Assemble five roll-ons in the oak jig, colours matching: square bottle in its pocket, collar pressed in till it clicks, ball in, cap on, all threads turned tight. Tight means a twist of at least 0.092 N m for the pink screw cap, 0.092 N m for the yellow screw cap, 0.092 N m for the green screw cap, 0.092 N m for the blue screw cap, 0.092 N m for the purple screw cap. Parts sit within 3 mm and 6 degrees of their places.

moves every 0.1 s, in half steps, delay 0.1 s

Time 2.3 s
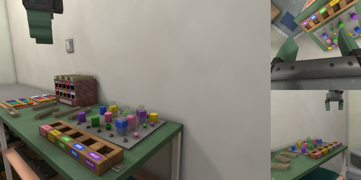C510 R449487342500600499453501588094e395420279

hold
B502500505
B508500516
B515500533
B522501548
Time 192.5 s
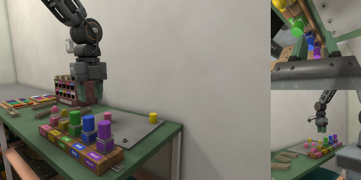C510 R472529369500600499566500575042e430427321

R586524551500404500500
R586526551500402500500
R584526551500402500500
R584526551502404498500
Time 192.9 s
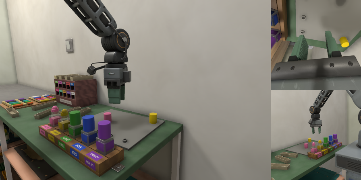C510 R493535382499600499490501599042e444437332

R586528551502406498500
R584530551500410500500
R582530549500414500500
R575532545502420498500
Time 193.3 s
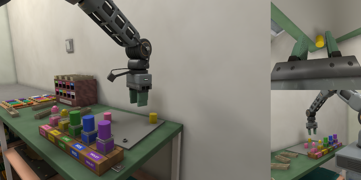C510 R511541393499600499429500571042e456454341

R555530533502432498500
R533524521500450498500
R514512511500474498500
R504504503
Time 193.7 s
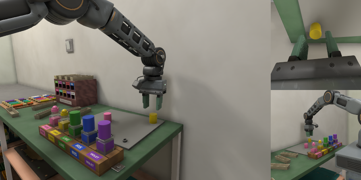C510 R519546398500600499408500540042e461465345

hold
R500500500500500500500
hold
hold
R500518500
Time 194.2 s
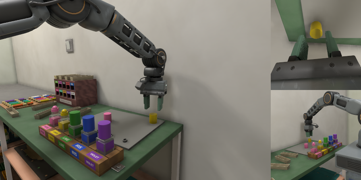C510 R519546398500600499408500539042e461465345

R500536500
R500544500
R500542500
R500530500
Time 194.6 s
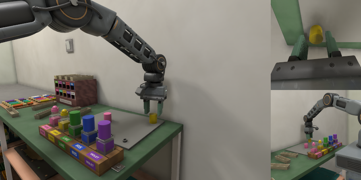C510 R519553398500600499408500539042e463470346

R500516500
hold
hold
R500500500500500500484
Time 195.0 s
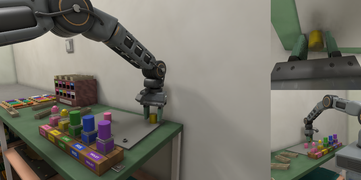C510 R519557398500600499408500539042e463471346

hold
hold
hold
hold
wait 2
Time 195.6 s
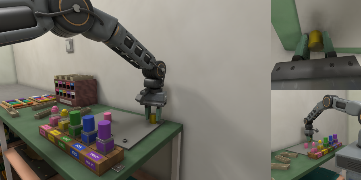C510 R519557398500600499408500539031e463471346

R500498500500500500495
hold
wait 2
R492476498500488500500
R481452494500472500500
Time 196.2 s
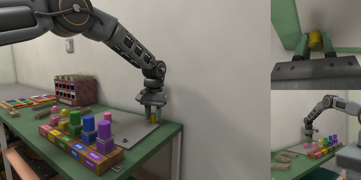C510 R519556398500600499407500538030e462469346

R452446483500444500500
R424458471500420500500
R410464468500410500500
R407468466500408500500
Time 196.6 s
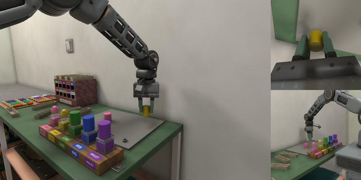C510 R507545394500600500400500491030e453451341

R407474466500408502500
R407474466498408502500
R405474467498408500500
R405476465500408500500
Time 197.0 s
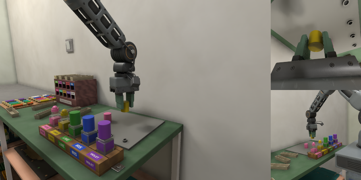C510 R487539386500600500430500429030e440437334

R405478465500408502500
R407478466500408502500
R407478467500408500500
R405478465500408500500
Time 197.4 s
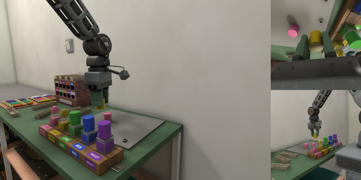C510 R466534378500600500493500400030e427427325

R409482466498408502500
R416486469498410502500
R437496479500420502500
R460504486500434502500
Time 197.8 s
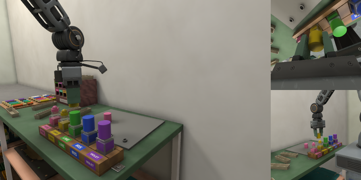C510 R447531371500600500557499418030e418422316

R483504495500462500500
R496502499500488500500
R500500500
hold
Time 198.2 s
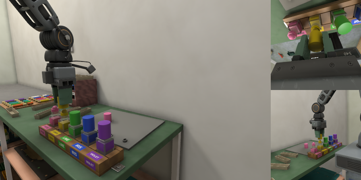C510 R443531370500600499575500434030e417422315

hold
R500504502500500502500
R502510502498500502500
R502512502498500502500
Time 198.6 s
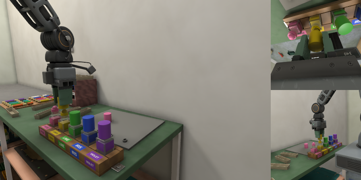C510 R444532370499600499575500434030e418423316

R502510502497500504500
R500510500497500504500
R502510500495500503500
R502510502495500503500
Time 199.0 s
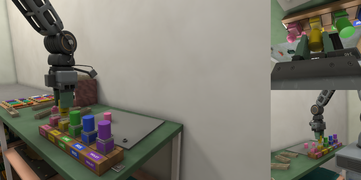C510 R444535370497600496575500434030e419424319

R502510502495500505500
R502508502490500510500
R504506503485500513500
R502506502488500510500
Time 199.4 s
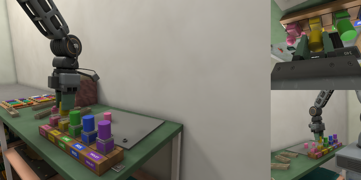C510 R444537371490599488575500434030e423426324

R500506500493500505500
R498506498502500498500
R496506497512500490500
R496504497517500485500
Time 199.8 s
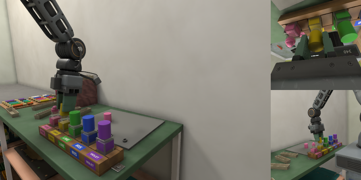C510 R444538370491599490575500434030e422426324

R496504497520500483500
R500506498515500487500
R500506498
R500506500
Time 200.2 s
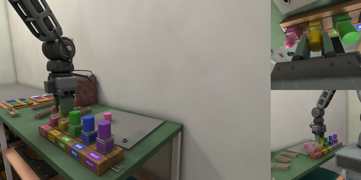C510 R444539370500600500575500434030e420424321

hold
hold
R500500500500544500500
R500500500500588500500
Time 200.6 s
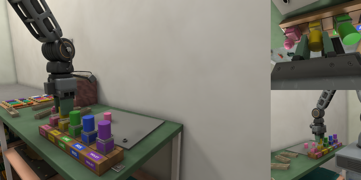C510 R443540370500600500566500425030e420424321

R500500500500604500500
R500500500500604500500
R500500500500604500500
R502500500500604500500
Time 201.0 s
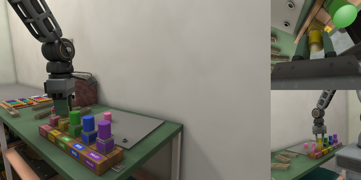C510 R443540370500600499493499400030e420424321

R502500502500606500500
R500500502500604500500
R500500502502604500500
R502500500502604500500
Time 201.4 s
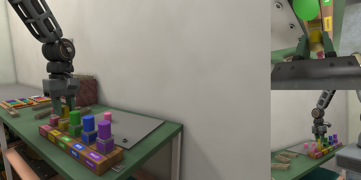C510 R443540370500600499424499435030e420424322

R502500500500604500500
R502500502500604500500
R500500502500604500500
R502500502500606498500
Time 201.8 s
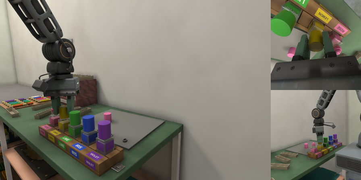C510 R443540370499600499400499508030e420425322

R502500500500606498500
R502500502502604500500
R502500502502604500500
R502500502500604498500
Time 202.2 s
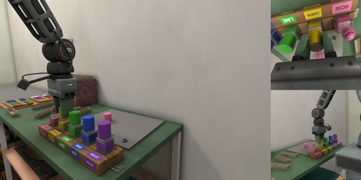C510 R443540370499600499437500577030e420425322

R502500500500604498500
R502500500500604498500
R502500500502604500500
R500500502502604500500
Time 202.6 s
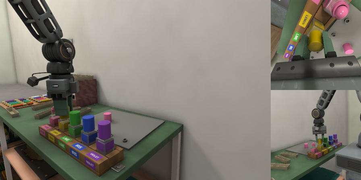C510 R444540370499600499510501599030e420425322

R500500502500604500500
R500500502500604500500
R502500500500604498500
R502500500500604498500
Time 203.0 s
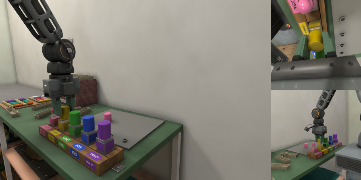C510 R443540370500600499578501562030e420425322

R500500500500604500500
R500500502500602500500
R500500500500590500500
R500500500500574498510
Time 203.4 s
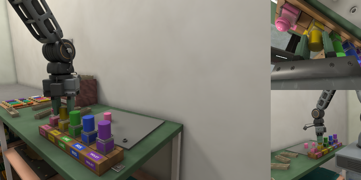C510 R443540370499600499600501493030e421425322

R502500500500542498507
R500498500502514500500
hold
R500500500500492500500
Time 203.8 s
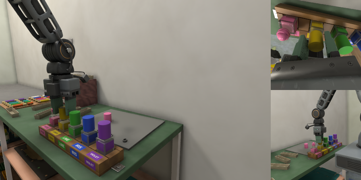C510 R443540370500600500597500474040e420424322

R500502500500456500500
R500502500500418500500
R500500500500400500500
R500500500500396500500
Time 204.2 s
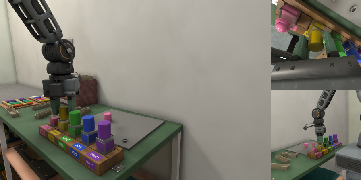C510 R443540370500600500597500525037e420425322

R500500500500396500500
R500500500500398500500
R500500500500398500500
R500500500500396500500
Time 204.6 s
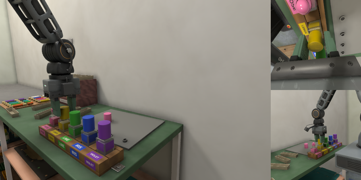C510 R443540370500600499550501586037e420425322

R500498500500396500500
R500498500500396500500
R500500500500398500500
R500500500500396500500
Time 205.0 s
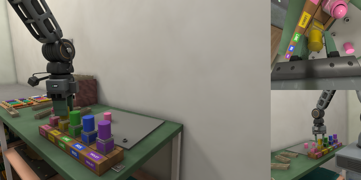C510 R443540370500600499474501597037e420425322

R500500500500396500500
R500500500500398500500
R500500500500398500500
R500500500500396500500
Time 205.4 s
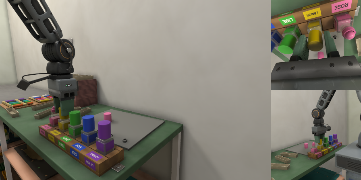C510 R443540370500600499414500550037e420425322

R500500500500396500500
R502500500500396500500
R502500500500396500500
R500500500500398500500
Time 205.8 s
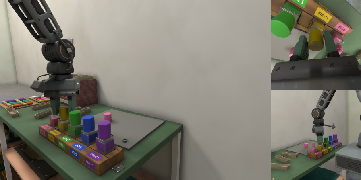C510 R444540370500600499404500474037e420425322

R500500500500398500500
R500500500500396500500
R500500500500396500500
R500500498500396500500
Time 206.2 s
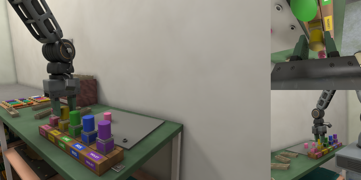C510 R444540370500600499451499413037e420425322

R500500498500398500500
R500500500500400500500
R500500500500410500500
R500500500500430500500
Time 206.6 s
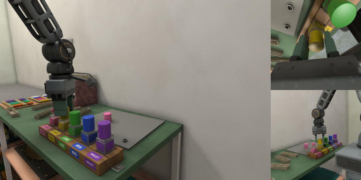C510 R444540370500600499522499402037e420425322

R500500500500460500500
hold
R500500500500498500500
R500500500500500500488
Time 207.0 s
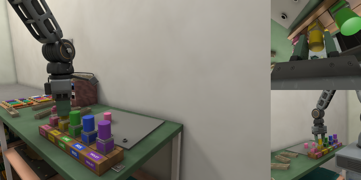C510 R444540370500600499539499408037e420425322

hold
hold
hold
hold
hold
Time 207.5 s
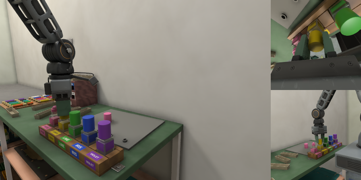C510 R443540370500600499539499408031e420425322

hold
hold
R500500500500544500500
R500500500500588500500
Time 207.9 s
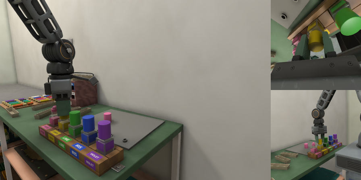C510 R443540370500600499527499404030e420425322

R500500500500602500500
R500500500500602500500
R502500500500604500500
R502500500500604500500
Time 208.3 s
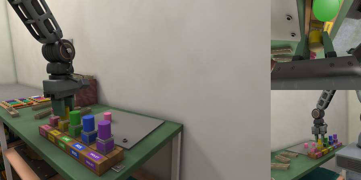C510 R443541370500600499451499413030e421425322

R500500502500604500500
R500500502500604500500
R502500502502602498500
R502500500502602498500
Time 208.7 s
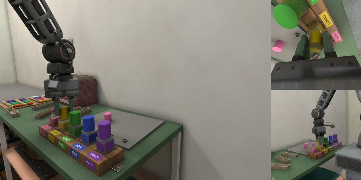C510 R443541370500600499404499473030e421425322

R502500502500604500500
R502500502500604500500
R502500502500604498500
R502500500502604498500
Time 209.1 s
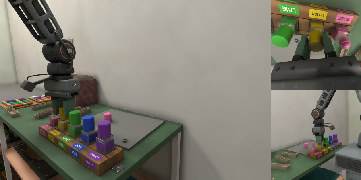C510 R443541370499600499413500549030e421425322

R502500500502602498500
R502500502500602498500
R502500502500604500500
R502500502502604500500
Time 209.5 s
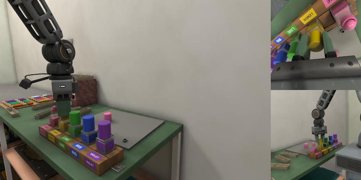C510 R443541370499600499473501596030e421425322

R502500502502604498500
R500500502500602498500
R502500502500602500500
R502500500502604500500
